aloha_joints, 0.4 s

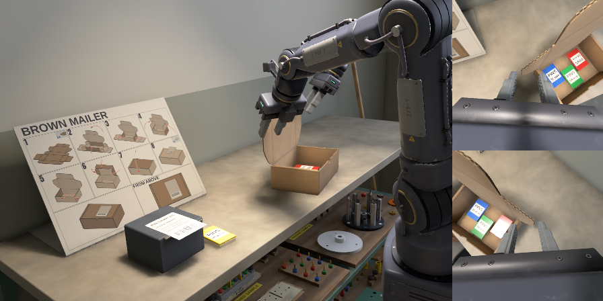R joints -21 14 -26 90 18 55 -63, 530 -196 1034, 39 43 -81, 74 -67 0, 36. L joints -40 5 -21 108 -15 39 -5, 474 115 1034, 52 -27 -81, -47 -88 0, 36. Torso joints 422. Base. Camera -99 1005 1297, 61 -74 -28, -78 -62 -5
[-0.691, 0.080, -0.365, 1.883, -0.259, 0.681, -0.090, 0.33, -0.364, 0.248, -0.455, 1.571, 0.320, 0.963, -1.102, 0.33, 0.422, 0.000, 0.000, 0.000]

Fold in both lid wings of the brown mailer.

[-0.671, 0.140, -0.367, 1.884, -0.232, 0.620, -0.110, 0.33, -0.355, 0.289, -0.443, 1.580, 0.344, 0.918, -1.116, 0.33, 0.422, 0.000, 0.000, 0.000]
